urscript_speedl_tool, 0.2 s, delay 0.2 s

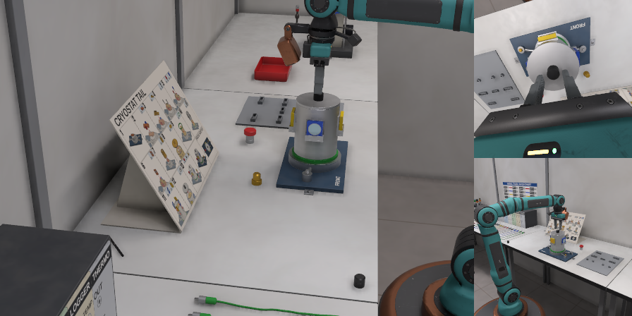R 214 607 1682, -1 100 -1, -17 -1 -98, 36. Camera 827, 0 44 90, 100 -1 0

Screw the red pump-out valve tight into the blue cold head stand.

speedl(in_tool([-0.157, -0.102, 0.001, -0.05, 0.41, -0.86]), a=5)
rq_move(171)
